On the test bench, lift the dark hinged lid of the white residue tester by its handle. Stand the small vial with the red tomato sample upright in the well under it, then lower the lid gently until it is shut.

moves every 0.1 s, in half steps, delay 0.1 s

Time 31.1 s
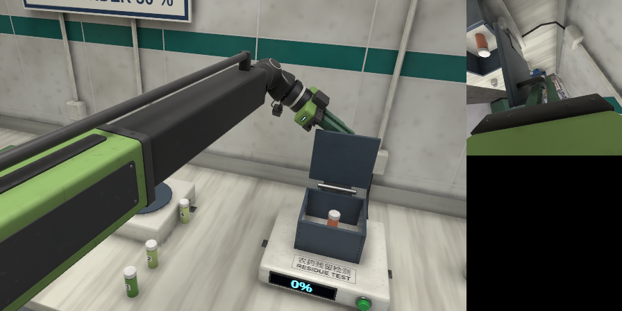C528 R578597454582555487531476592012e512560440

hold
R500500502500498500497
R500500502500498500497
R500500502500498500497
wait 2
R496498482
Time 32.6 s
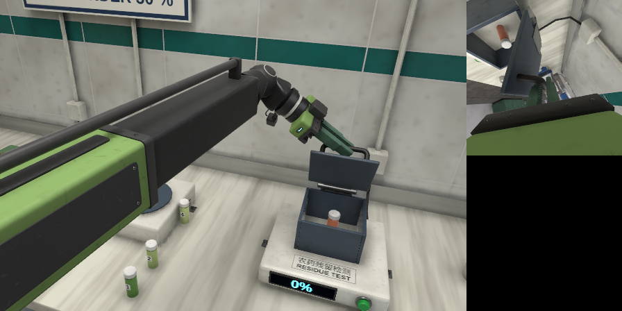C528 R572599435580559488531476592012e507560421

R484536438503494520500
R486542441505492524500
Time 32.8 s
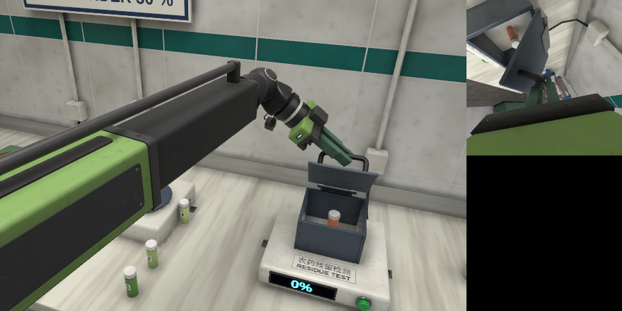C528 R570601431578561489531477592012e507560418

R487548445507492525500
R488550453508492529500
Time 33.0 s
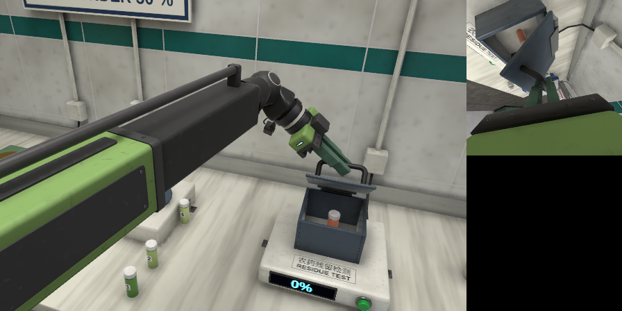C528 R569605426574567492531478592012e507560412

R489550457508492531500
R490548465508492531500
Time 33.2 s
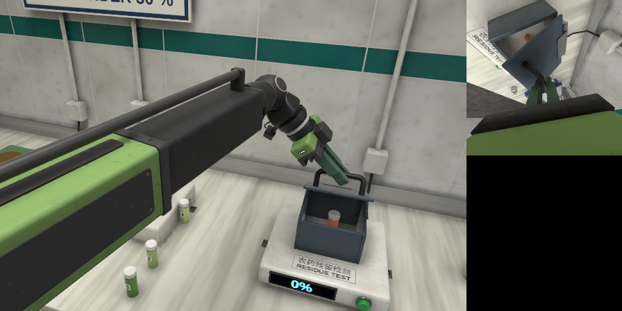C528 R567609422568573495531478593012e509560406

R490544471508492529500
R493538479507494527500
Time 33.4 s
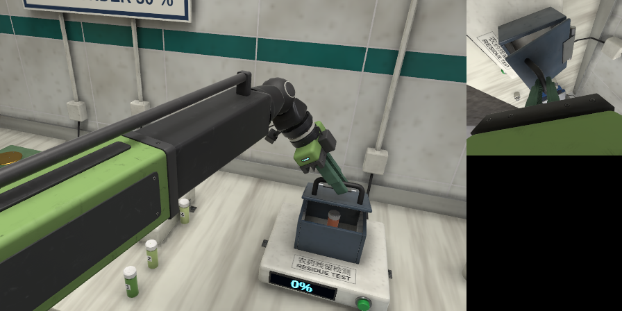C528 R566614419560580499531478593012e513560398

R494532483507494525500
R494528487507494523500
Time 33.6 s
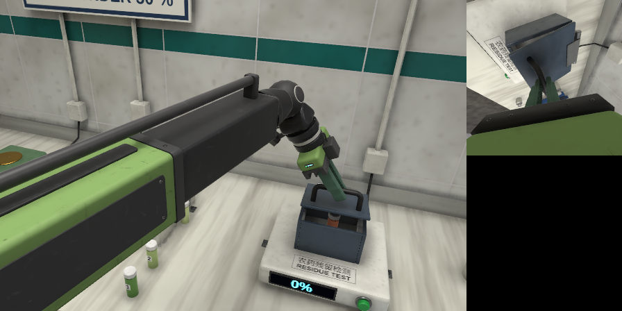C528 R565616418555584501531478593012e514560397

R497524488507494521500
R497520490505496520500
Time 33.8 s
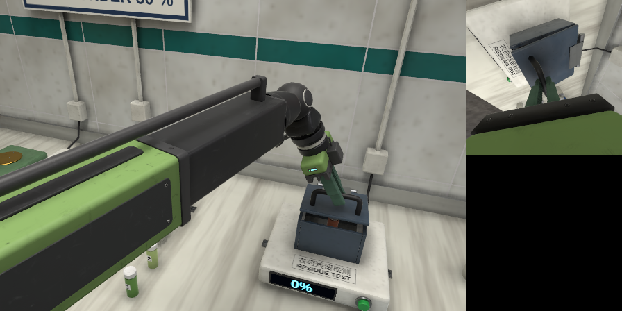C528 R565619417549587504531478593012e517560394

R497516492504496518500
R497514494504496516500
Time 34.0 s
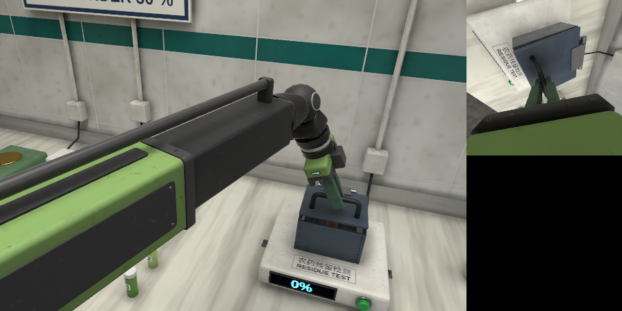C528 R564621416543590507531479593012e521560392

R497512494504496514500
R498510496504496514500
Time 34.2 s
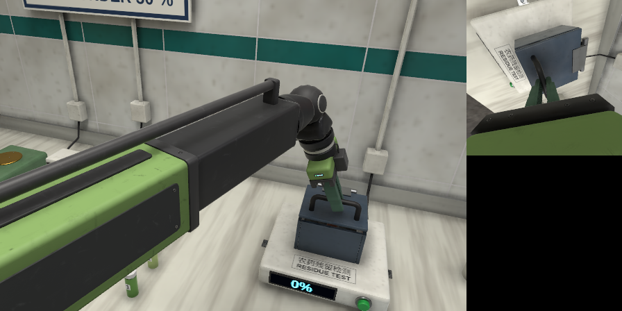C528 R564621416540591508531479593012e522560391

R498510496504496514500
R499508496503498512500
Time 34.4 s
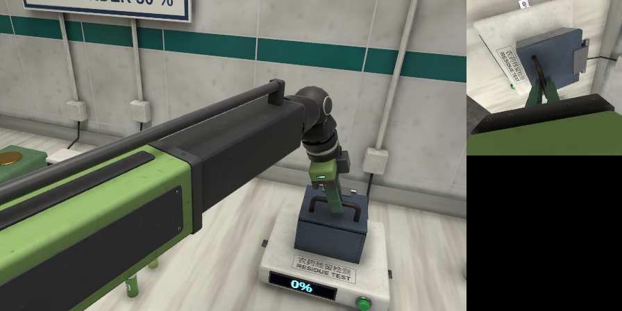C528 R564622416536593509531479593012e524560390

R500504498
hold
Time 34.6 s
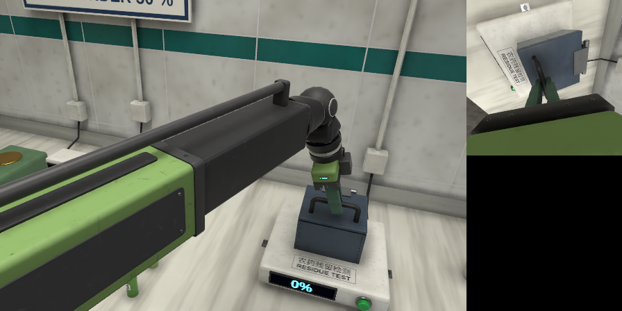C528 R564623416533594511530478593012e526560389

hold
hold
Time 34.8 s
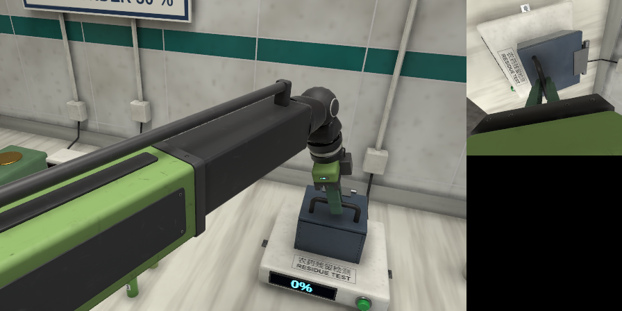C528 R564623416533594511531478593012e526560389

R502502498498500500520
hold
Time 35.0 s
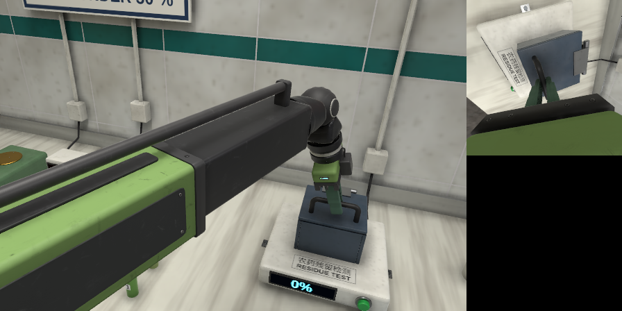C528 R564623416533594511531478593012e526560389

hold
hold
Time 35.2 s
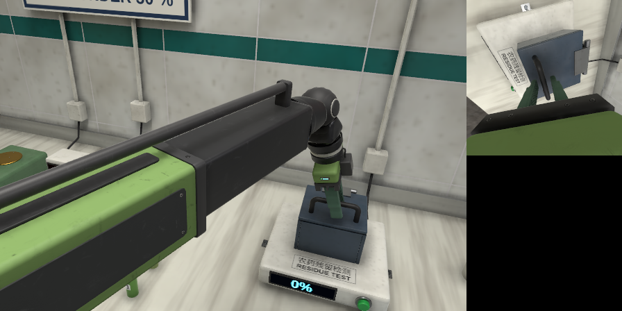C528 R564623415532594510531479593032e527560389

R500498498500500498513
R500490498496502486500
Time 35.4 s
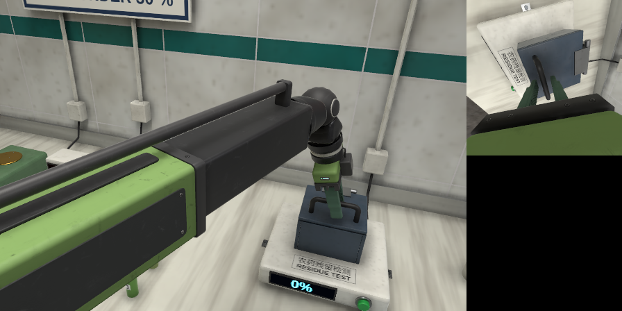C528 R564623415533594510531479593045e527560389

R502478498491506473500
R499466496487508463500
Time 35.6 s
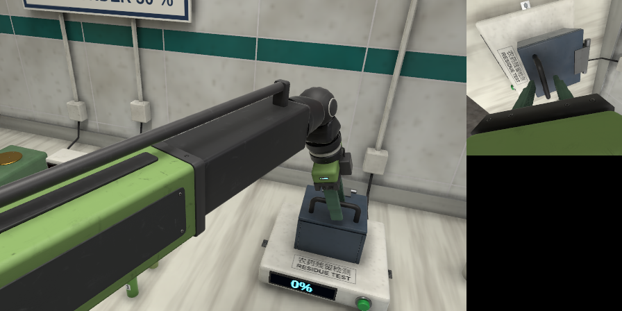C528 R564622415536593509530479593045e526560389

R498456496487510459500
R495450493487510459500
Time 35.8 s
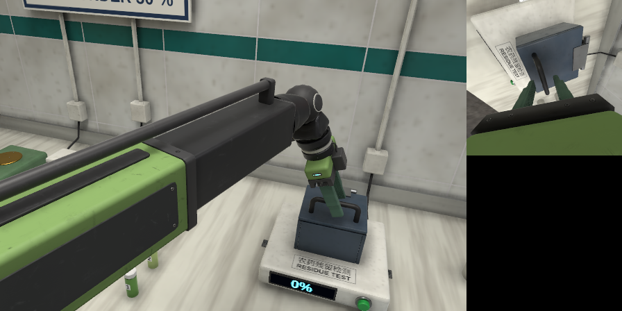C528 R564620415546589504531479593045e520560391

R490446487487508459515
R483448478487508463500
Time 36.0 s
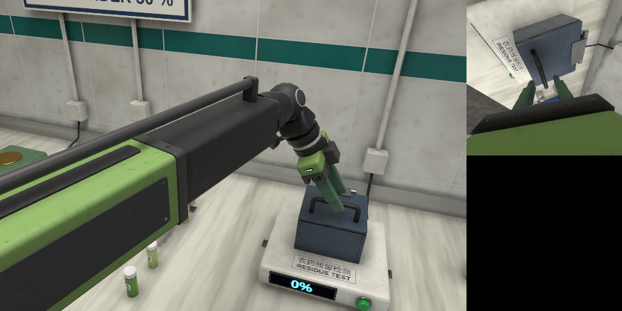C528 R563614414559581499531479593053e510560394

R475452465490506469500
R465466448493504479500
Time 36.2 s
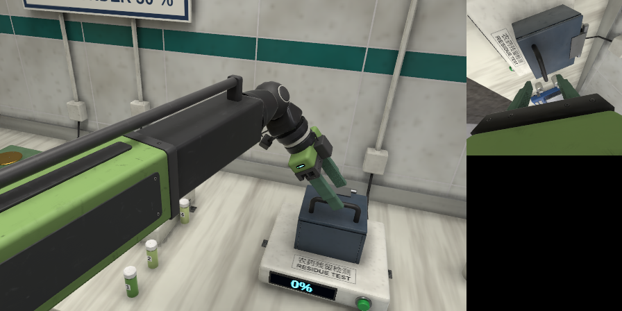C528 R562610411566575495530479593060e504560393

R457480431
R449490420497502494500
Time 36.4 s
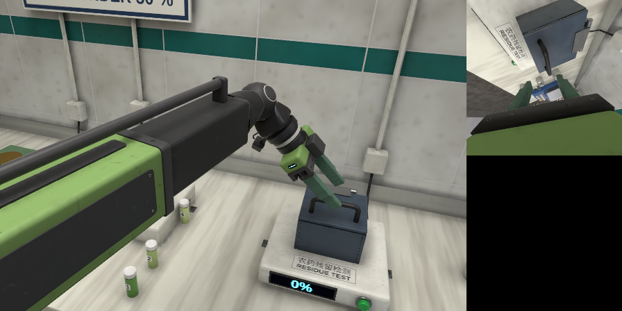C528 R559608408569572494530479593060e502560391

R448496420
R462498442
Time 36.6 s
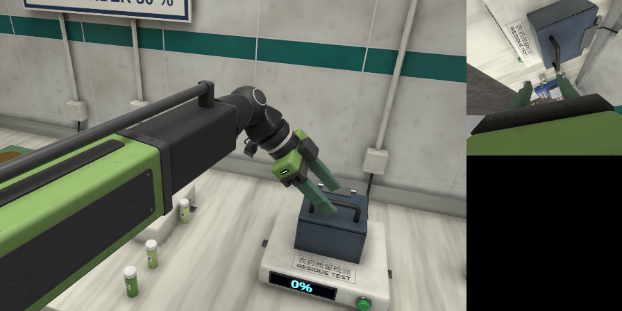C528 R555608401570571493530479593060e497560385

R480500468
hold
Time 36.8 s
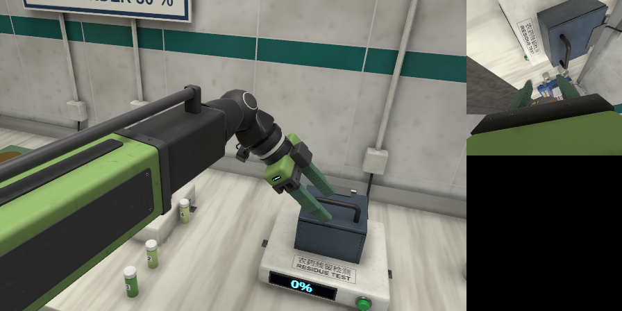C528 R552608396570571493530479593060e492560379

hold
hold
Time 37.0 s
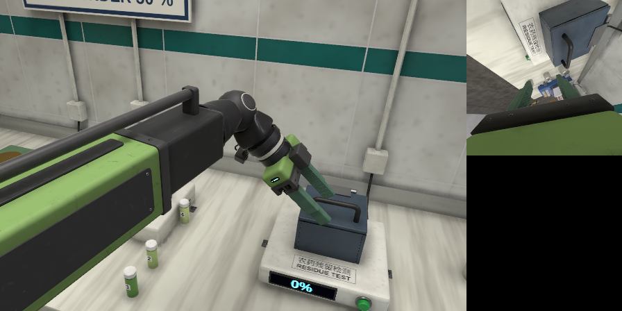C528 R551608395570571493530479593060e492560378

hold
hold
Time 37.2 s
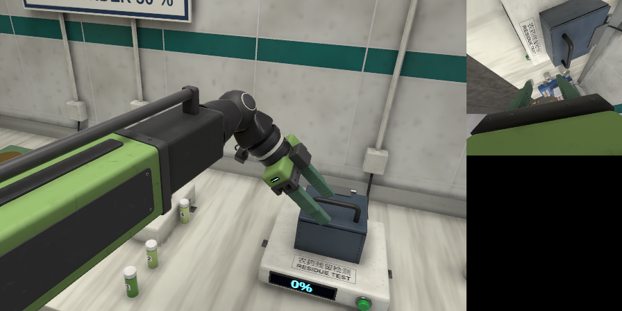C528 R551608395570571493530479593060e492560378

hold
hold
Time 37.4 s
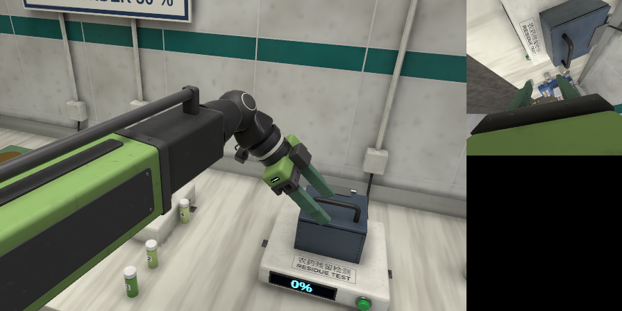C528 R551608395570571493530479593060e492560378

hold
hold
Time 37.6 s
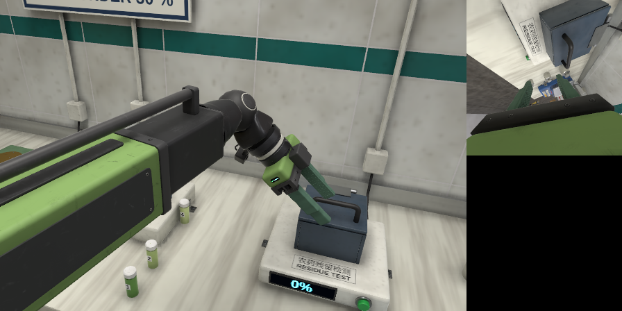C528 R551608395570571493531479593060e492560378

done
